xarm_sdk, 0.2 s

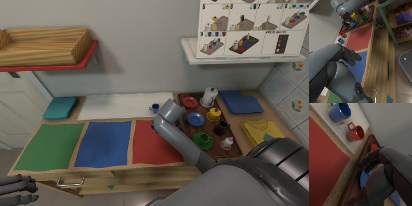R 392 -335 85, -32 -28 -90, 83 -54 -13, 74, tips 16 1 124, 28 92 125, 6 92 125, -13 40 66. L 312 280 238, 0 0 -100, -17 99 0, 96, tips 17 13 122, 29 -106 123, 6 -107 125, -18 -107 121. Base. Head -28 48. Camera 120 -37 659, 59 -31 -74, -47 -88 0
right.set_servo_cartesian([392.2, -334.7, 84.6, -172.1, 24.0, 60.4])
right.set_gripper_position(655)
right.move_thumb(16.4, 1.5, 123.7)
right.move_index(27.7, 91.8, 124.9)
right.move_middle(5.6, 92.1, 124.6)
right.move_ring(-13.1, 40.3, 66.4)
left.set_servo_cartesian([312.1, 280.0, 237.8, 180.0, 0.3, -170.3])
left.set_gripper_position(850)
left.move_thumb(16.9, 12.6, 122.0)
left.move_index(29.1, -106.0, 123.5)
left.move_middle(5.6, -106.9, 124.6)
left.move_ring(-18.0, -107.0, 121.0)
base.move(0.0, 0.0, 0.0)
head.move(-28.1, 48.0)

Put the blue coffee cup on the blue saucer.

right.set_servo_cartesian([416.2, -319.2, 86.6, -169.4, 22.3, 70.2])
right.set_gripper_position(657)
right.move_thumb(16.5, 1.9, 123.7)
right.move_index(27.3, 91.4, 124.8)
right.move_middle(5.6, 91.6, 124.5)
right.move_ring(-13.3, 40.0, 66.0)
left.set_servo_cartesian([312.1, 279.9, 237.8, 180.0, 0.2, -170.3])
left.move_thumb(16.8, 12.6, 122.0)
head.move(-28.0, 48.0)
